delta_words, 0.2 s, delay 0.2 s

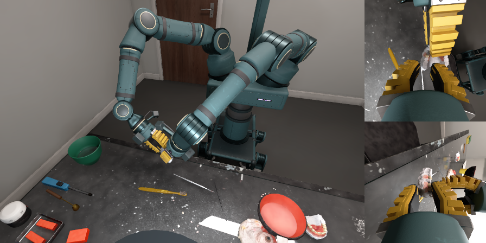R -89 518 473, 70 64 -32, 59 -77 -25, 23. L -55 504 424, -38 87 31, 65 1 76, 23. Camera 618, -2 64 77, 100 2 0

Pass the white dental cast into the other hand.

R left 11 down 7 away 1 cw 1 close 16 L right 58 up 45 near 20 close 2
